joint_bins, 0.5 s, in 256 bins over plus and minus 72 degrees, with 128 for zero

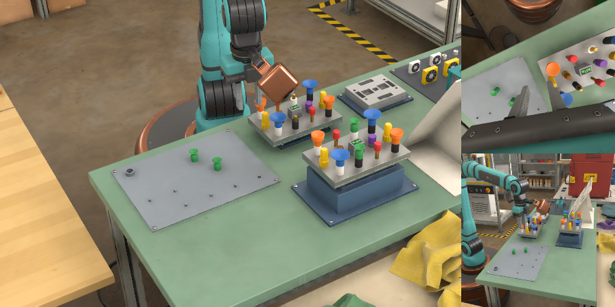R joints -3 -4 104 0 80 -9, 610 31 107, -1 0 -100, -21 98 0, 35. Camera 2078 -114 1068, -80 5 -60, 11 99 -6

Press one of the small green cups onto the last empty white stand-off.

139 141 120 128 122 117 82
